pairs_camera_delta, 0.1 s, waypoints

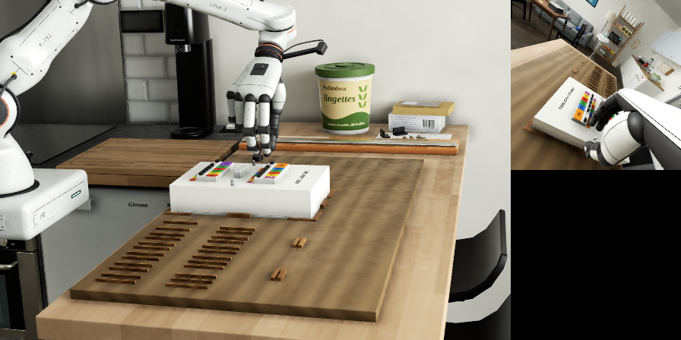R 24 -56 1882, 2 97 23, -39 22 -89, 33, tips 22 40 177, 34 93 178, 9 94 177, -14 57 94, -31 56 85. Base. Camera 544, -4 -97 -25

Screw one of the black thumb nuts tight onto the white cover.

position x=+15 y=-7 z=+23 rotation rx=-0.6 ry=-22.3 rz=-6.3 grip=+1 thumb thumb_x=-1 thumb_y=+0 thumb_z=-1 index index_x=+0 index_y=+1 index_z=+0 middle middle_x=+0 middle_y=+0 middle_z=+0 ring ring_x=+0 ring_y=+0 ring_z=+0 little little_x=+0 little_y=+0 little_z=+0 | base forward=+0 left=+0 turn_left=+0.0
